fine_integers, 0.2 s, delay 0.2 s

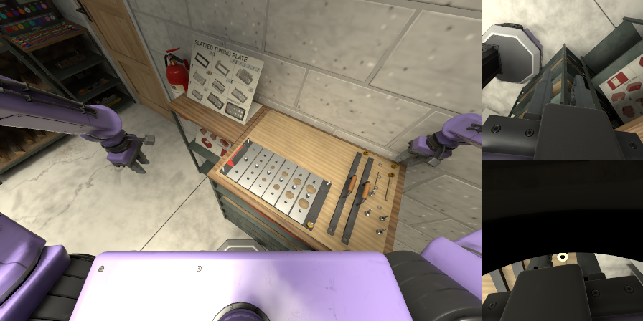R 467 -674 72, 10 -6 -99, -47 -88 0, 34. L 408 354 131, -1 0 -100, 100 -4 -1, 28. Base. Head 0 58. Camera 119 0 631, 53 0 -85, 0 -100 0
46659,-67434,7201,30131,-7564,1783,3360,40849,35361,13072,-22610,-21768,64,2828,0,0,0,-25,10115

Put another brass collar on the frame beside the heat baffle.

46782,-67571,6291,30120,-7566,1786,3360,40865,35349,13066,-22609,-21766,69,2828,2,0,0,-26,10113
